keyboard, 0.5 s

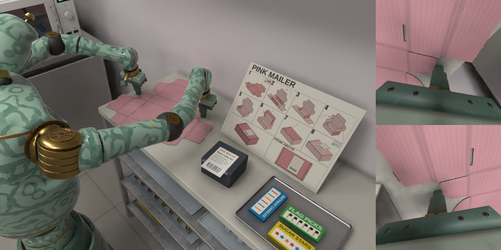R 65 761 972, 10 98 18, -86 -1 51, 0. L -241 761 1148, 10 98 18, -87 -1 50, 0. Base. Camera 775, 0 65 76, 100 0 0

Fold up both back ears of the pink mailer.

R> a19 r10 s15 e4 L> a4 r10 w6 e4
